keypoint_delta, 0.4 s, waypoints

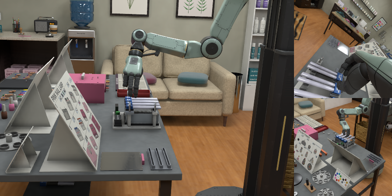R -43 417 1559, -6 100 4, -14 3 -99, 27, tips 19 33 149, 31 79 150, 8 79 150, -13 50 76. Base. Camera 577, 1 27 96, 100 -4 0

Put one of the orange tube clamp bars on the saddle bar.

R405480534522501492484498507t501500500i500500500m500500500r500499503 B500500500
